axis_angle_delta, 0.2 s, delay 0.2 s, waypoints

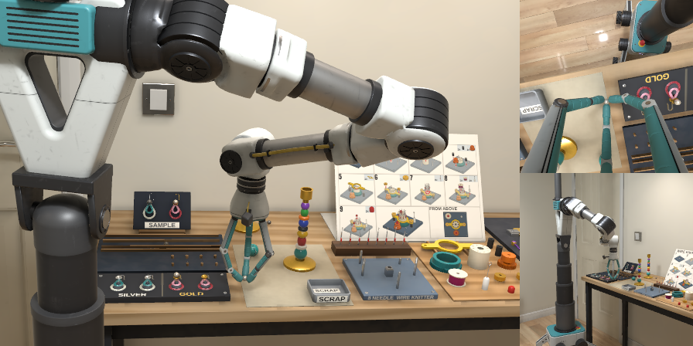R 317 -271 45, 0 0 -100, 44 90 0, 9, tips 0 -11 199, 10 6 199, -9 5 199. Base. Camera -911 -409 720, 94 9 -33, 12 -99 7

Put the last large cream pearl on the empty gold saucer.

position: 1.1 9.0 0.3; rotation: 0.01 0.07 -1.00 1.9; gripper: 0.0; thumb: 0.0 0.2 0.0; index: -0.2 -0.2 -0.1; middle: 0.2 -0.1 0.0
base: 0.0 0.0 0.0
